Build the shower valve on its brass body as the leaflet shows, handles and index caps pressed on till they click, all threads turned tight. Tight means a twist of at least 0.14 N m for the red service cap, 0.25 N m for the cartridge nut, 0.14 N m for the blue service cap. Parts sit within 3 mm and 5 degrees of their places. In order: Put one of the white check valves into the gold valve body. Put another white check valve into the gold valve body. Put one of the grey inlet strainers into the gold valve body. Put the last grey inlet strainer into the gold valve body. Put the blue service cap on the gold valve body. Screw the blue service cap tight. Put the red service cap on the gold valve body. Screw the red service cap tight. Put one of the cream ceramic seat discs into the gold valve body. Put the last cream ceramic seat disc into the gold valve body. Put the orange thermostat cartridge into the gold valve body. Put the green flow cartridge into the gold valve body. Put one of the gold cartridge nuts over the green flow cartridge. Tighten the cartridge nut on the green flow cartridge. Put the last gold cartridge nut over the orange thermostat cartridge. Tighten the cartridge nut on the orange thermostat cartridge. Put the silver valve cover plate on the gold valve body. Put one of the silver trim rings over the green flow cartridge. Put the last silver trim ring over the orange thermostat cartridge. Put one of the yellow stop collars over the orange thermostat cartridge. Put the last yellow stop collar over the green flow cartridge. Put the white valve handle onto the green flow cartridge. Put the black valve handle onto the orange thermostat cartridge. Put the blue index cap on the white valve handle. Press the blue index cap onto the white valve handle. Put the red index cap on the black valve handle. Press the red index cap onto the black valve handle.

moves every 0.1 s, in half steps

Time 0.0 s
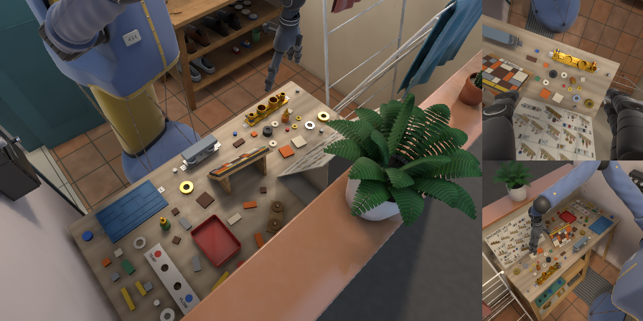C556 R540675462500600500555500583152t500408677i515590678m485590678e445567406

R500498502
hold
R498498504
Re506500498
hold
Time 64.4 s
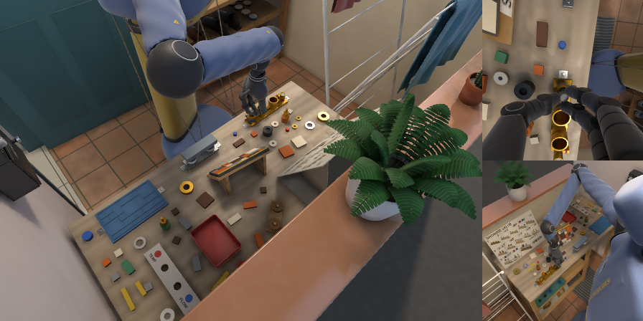C556 R517731467497600504433495574003t500485676i515514678m485506677e469603378

R498506502
R498506502
R498508502
R500508502
R500508502e498500500
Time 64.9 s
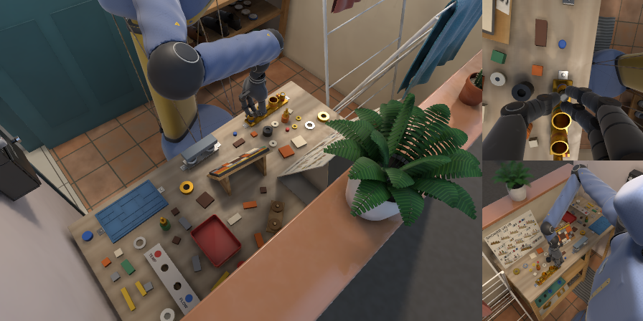C556 R517733467496600504433494574003t500485676i515513677m485506677e469604379

R500496502e494502500
R500496502
hold
hold
hold
hold
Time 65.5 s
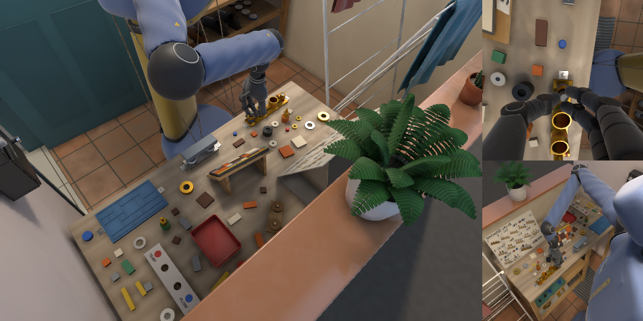C556 R517733467497600504433495574003t500485676i515513678m485506677e469604379

Rt500502499i500496498
Rt500501500i500499500
Rt500499500i500502500m500502500
Rt500497500i500503500m500503500
Rt500496500i500504500m500505500
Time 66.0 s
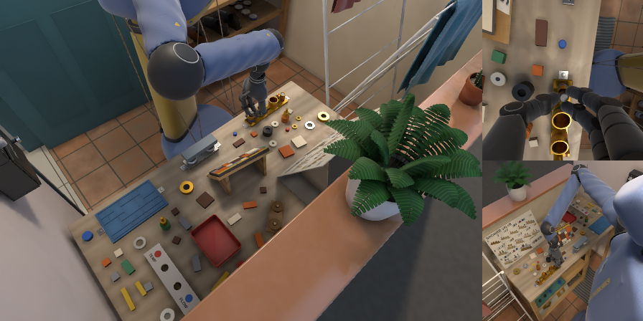C556 R517733467497600504433495574007t500482676i515516678m485508677e469604379

Rt500493500i500507500m500511500
Rt500495500i500505500m500513500
Rt500498500
Rm500505501
hold
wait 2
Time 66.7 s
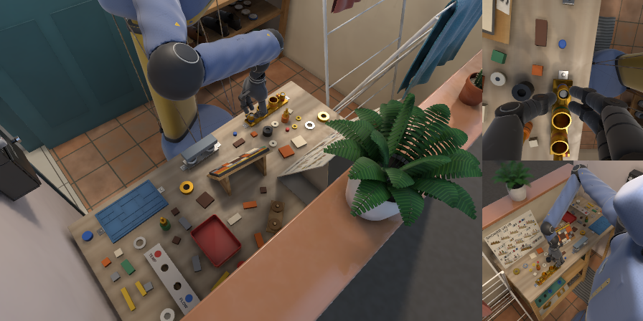C556 R517733467497600504433495574021t500478676i515521678m485521678e469604379

R500494502
R500486502
R498480502
R498480502
R500484502
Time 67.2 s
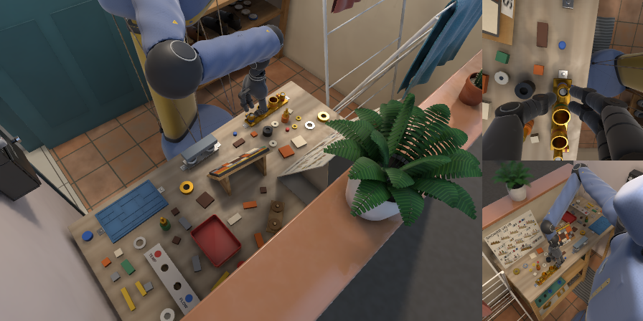C556 R517729467497600504433495574021t500478676i515521678m485521678e468603378

R500490502
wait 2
Rt500497502i500503502m500503501
Rt500482506i500518505m500518505
Rt500458507i500536506m500542506
Rt500441500i500556500m500553501
